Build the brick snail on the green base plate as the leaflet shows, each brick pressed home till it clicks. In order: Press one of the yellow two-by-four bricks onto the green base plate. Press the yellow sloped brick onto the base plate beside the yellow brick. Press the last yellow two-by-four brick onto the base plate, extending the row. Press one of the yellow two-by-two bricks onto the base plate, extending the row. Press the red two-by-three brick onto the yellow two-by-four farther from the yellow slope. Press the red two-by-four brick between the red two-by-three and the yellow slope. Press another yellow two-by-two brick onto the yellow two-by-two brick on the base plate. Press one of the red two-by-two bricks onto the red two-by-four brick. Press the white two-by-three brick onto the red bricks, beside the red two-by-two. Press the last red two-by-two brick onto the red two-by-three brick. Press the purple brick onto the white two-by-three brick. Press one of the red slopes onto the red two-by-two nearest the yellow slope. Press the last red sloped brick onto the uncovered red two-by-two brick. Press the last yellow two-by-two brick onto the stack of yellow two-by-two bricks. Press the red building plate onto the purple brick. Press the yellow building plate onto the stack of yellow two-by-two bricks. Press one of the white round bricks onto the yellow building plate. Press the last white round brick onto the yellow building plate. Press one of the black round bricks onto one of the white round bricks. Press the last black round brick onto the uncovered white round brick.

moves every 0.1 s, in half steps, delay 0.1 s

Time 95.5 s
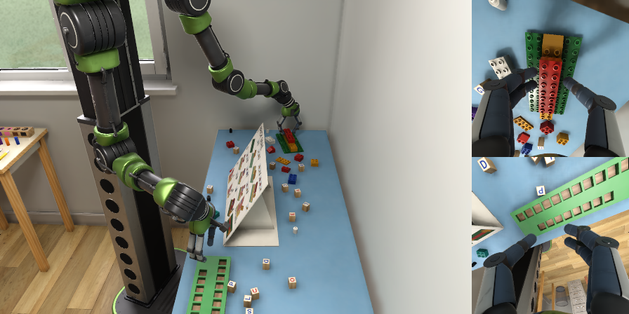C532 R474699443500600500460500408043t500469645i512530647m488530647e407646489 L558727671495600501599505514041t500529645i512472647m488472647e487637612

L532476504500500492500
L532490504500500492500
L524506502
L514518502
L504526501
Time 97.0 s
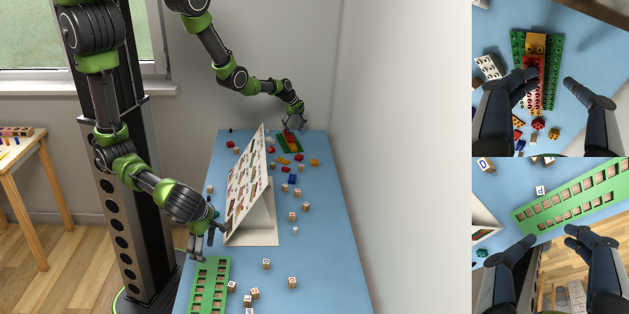C532 R474699443500600500460500408043t500469645i512530647m488530647e407646489 L564725672498600500599502514041t500529645i512471647m488471647e492634615

L494492498i500500501
Li500501500
hold
Li500501499m500501499
R498500499 L499490496t500502500i500499499m500499499
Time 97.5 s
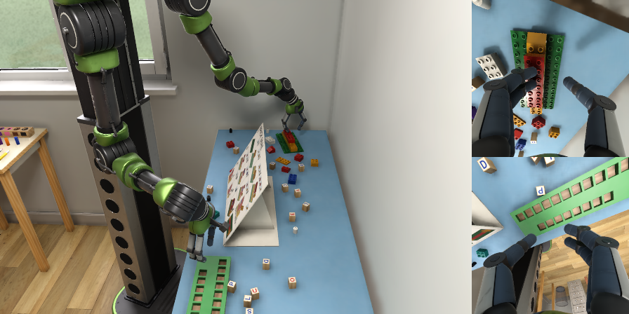C532 R473699443500600500460500408043t500469645i512530647m488530647e407646489 L564724672500600500599500514041t500529645i512471647m488471648e490635614

L501476488m500499499
L508468463500502500500
L518474426500506500500
L526486393500512500500
L532502370500518500500
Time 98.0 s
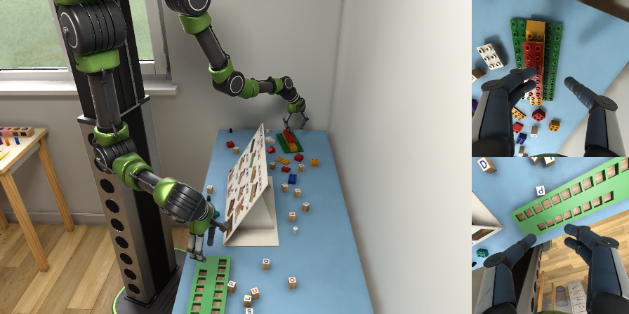C532 R473699443500600500460500408043t500469645i512530647m488530647e407646489 L567721663500600500599500511044t500531645i512470646m488470647e487638607

L537510359500520500500
L539516355501522498500
L539518355501524498500
L537520353498524499500
L537520359498522499500
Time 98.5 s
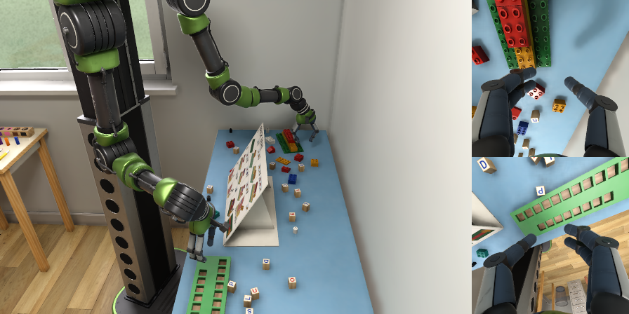C532 R474699443500600500460500408043t500469645i512530647m488530647e407646489 L574723638500600501600500498044t500531645i512470646m488470647e484641598

L534518364498520499500
L528516385500514500500
L522512411501510498500
L514506440
hold
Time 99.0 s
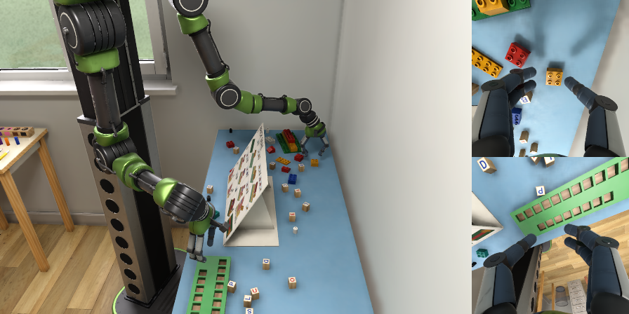C532 R474699442500600500460500408043t500469645i512530647m488530647e407646489 L580727614500600501599500486044t500531645i512470646m488470647e485642591

L502500486498502499500
hold
hold
hold
hold
hold
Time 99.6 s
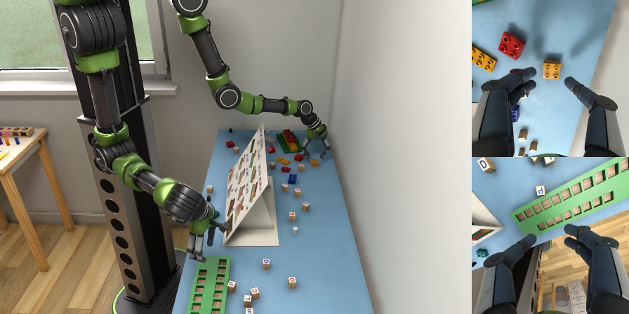C532 R473699443500600500460500408043t500469645i512530647m488530647e407646489 L581727612500600500599500485044t500531645i512470646m488470647e485642590

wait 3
L501508502500498500500
L501520504500496500500
L501530504
L501536502
L500534500
